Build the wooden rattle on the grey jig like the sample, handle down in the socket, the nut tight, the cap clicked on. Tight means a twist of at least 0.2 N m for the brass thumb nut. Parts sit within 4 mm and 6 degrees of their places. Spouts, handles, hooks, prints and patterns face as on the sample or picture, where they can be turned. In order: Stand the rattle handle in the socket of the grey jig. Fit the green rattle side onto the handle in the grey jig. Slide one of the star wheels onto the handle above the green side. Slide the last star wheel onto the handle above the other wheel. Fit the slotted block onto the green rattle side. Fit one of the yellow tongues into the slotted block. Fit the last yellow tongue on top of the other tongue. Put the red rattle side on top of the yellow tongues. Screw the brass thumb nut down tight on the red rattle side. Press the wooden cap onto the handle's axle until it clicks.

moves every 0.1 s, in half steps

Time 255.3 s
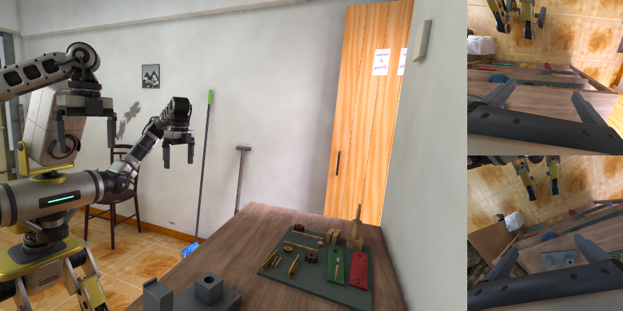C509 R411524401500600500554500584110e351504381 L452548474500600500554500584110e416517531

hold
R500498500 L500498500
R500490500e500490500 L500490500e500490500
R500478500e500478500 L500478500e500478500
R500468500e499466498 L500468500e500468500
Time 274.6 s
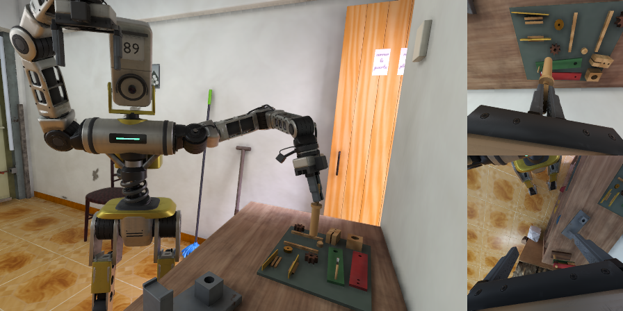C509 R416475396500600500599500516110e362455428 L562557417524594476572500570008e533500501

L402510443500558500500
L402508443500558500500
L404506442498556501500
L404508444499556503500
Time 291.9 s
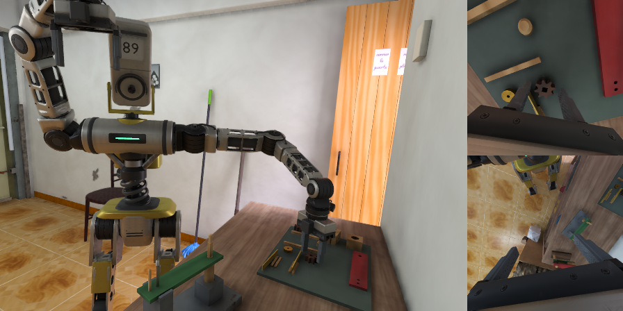C509 R416475396501600500599499516110e361455428 L566604425499600501548501412055e540524486

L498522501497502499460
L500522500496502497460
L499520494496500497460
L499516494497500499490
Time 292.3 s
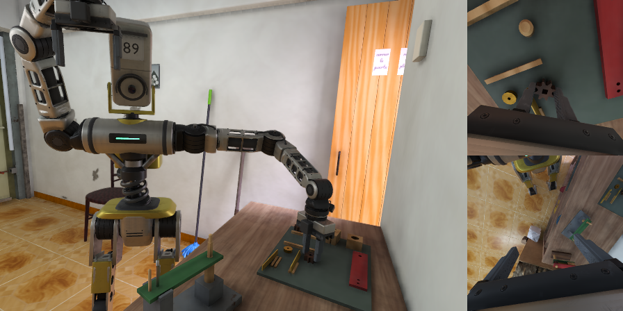C509 R416475397501600500599499516110e362455428 L566605425500600501547501412037e540524486

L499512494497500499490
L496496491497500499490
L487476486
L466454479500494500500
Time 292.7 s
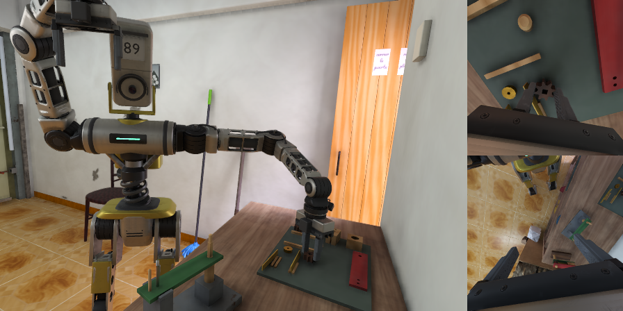C509 R417475396500600500599500516110e362455428 L564601423500600500548500412037e540523487

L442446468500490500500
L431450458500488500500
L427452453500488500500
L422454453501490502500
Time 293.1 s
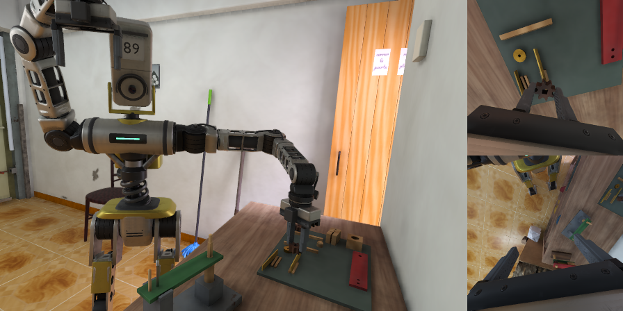C509 R417475396500600500599500516110e362455428 L549590414500600500555500417037e540523485

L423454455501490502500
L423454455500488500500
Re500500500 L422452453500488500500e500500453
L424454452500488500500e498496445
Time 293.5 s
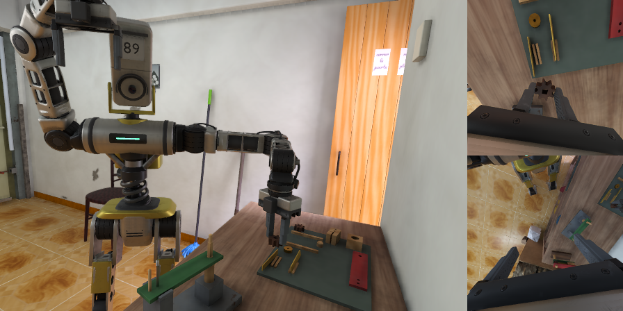C509 R417475396500600500599500516110e362455428 L532579403500600500562499422037e540524477

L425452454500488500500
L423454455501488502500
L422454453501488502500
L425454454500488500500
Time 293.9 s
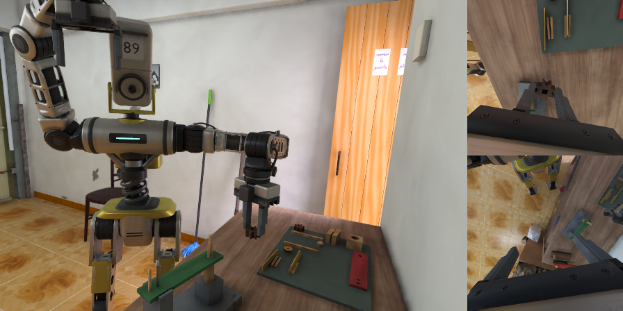C509 R416475396501600500599500516110e361455428 L515569393500600500569500428037e539524462

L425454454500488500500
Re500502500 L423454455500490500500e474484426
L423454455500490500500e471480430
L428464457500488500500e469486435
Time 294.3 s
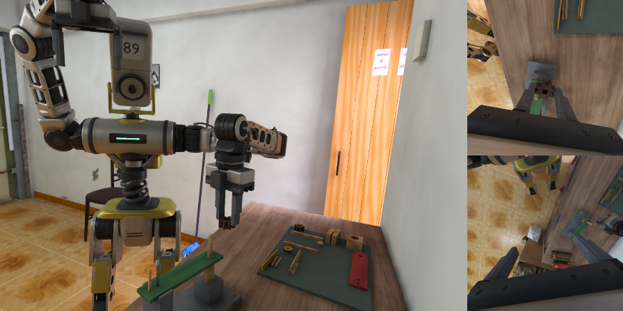C509 R416475396500600500599500516110e362455428 L498559383500600500575500434037e533521446

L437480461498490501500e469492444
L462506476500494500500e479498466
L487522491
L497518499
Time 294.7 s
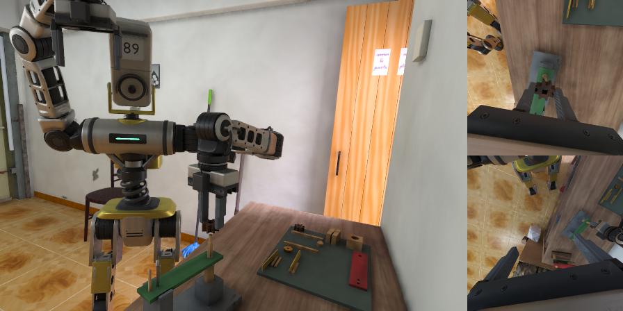C509 R416475396501600500599500516110e362455428 L491560379501600501578500437037e529520438

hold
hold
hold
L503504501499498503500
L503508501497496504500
